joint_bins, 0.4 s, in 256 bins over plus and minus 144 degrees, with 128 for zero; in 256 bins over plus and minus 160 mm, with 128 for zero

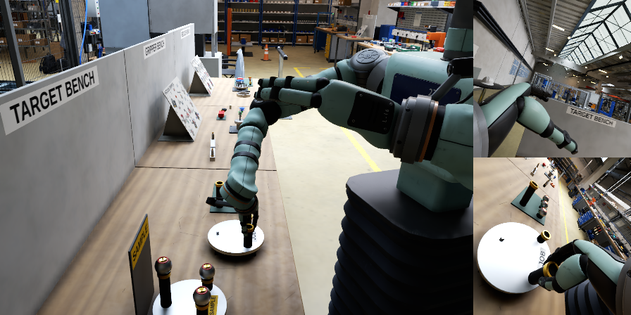R joints 62 33 -88 78 126 -125 -123, 381 -195 86, 0 0 -100, -68 -73 0, 19, tips 12 21 105, 21 52 106, 5 54 105. L joints 28 65 1 110 114 -39 53, 482 241 569, 19 -95 -23, -92 -10 -38, 81, tips 13 10 103, 18 -89 104, 3 -89 105. Torso joints 458. Base. Camera 677 619 672, -28 -88 -39, -96 29 2

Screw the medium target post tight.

126 132 131 122 139 141 145 11 128 130 127 128 127 127 128 127 127 128 128 128 128 128 128 128 255 128 128 128 128 128 128 128 128 128 128 128 128 128
